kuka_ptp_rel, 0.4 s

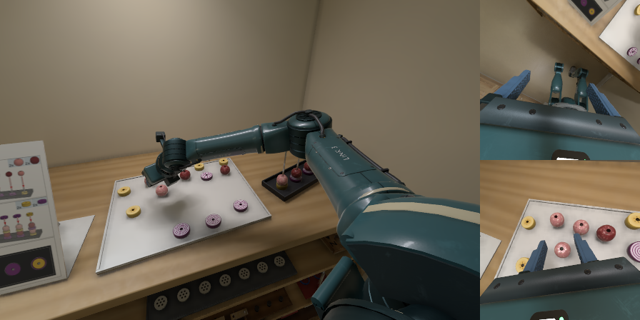R joints 93 42 -104 90 -127 49 61, 653 -202 70, 71 7 -70, 10 -99 1, 53. L joints 146 40 -112 101 -47 99 -124, 375 181 323, 0 0 -100, 0 -100 0, 110. Torso joints 355. Base. Head -41 31. Camera 97 -59 447, 65 -56 -51, -66 -76 0

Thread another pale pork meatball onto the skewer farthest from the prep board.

R: PTP_REL {A1 -1.73, A2 -0.13, A3 -0.17, A4 -0.02, A5 -2.24, A6 -0.78, A7 1.53}
